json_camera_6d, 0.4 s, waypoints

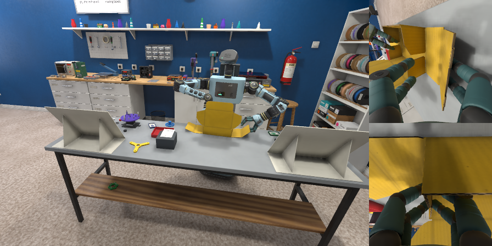R 161 17 1394, -15 98 -16, 97 11 -22, 0, tips 18 -6 130, 19 6 130, -19 7 130, -19 -5 130. L 454 31 1321, -74 51 43, 63 76 18, 52, tips 19 34 131, 19 -34 131, -19 -34 131, -19 34 131. Base. Camera 637, 2 -91 -42
{"right": {"position": [0.161, 0.017, 1.394], "rotation": [0.192, 0.188, 0.963, 0.970, 0.112, -0.216], "gripper": 0.000, "thumb": [0.018, -0.006, 0.130], "index": [0.019, 0.006, 0.130], "middle": [-0.019, 0.007, 0.130], "ring": [-0.019, -0.005, 0.130]}, "left": {"position": [0.454, 0.031, 1.321], "rotation": [0.234, -0.406, 0.884, 0.625, 0.759, 0.183], "gripper": 0.052, "thumb": [0.019, 0.034, 0.131], "index": [0.019, -0.034, 0.131], "middle": [-0.019, -0.034, 0.131], "ring": [-0.019, 0.034, 0.131]}, "base": [0.000, 0.000, 0.000]}

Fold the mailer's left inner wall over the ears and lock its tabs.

{"right": {"position": [0.160, 0.025, 1.395], "rotation": [0.196, 0.168, 0.966, 0.969, 0.115, -0.217], "gripper": 0.000, "thumb": [0.018, 0.012, 0.119], "index": [0.019, -0.024, 0.110], "middle": [-0.019, -0.024, 0.109], "ring": [-0.019, 0.026, 0.109]}, "left": {"position": [0.418, -0.012, 1.310], "rotation": [0.242, -0.407, 0.881, 0.589, 0.783, 0.200], "gripper": 0.052, "thumb": [0.019, 0.033, 0.131], "index": [0.019, -0.034, 0.131], "middle": [-0.019, -0.035, 0.131], "ring": [-0.019, 0.034, 0.131]}, "base": [0.000, 0.000, 0.000]}
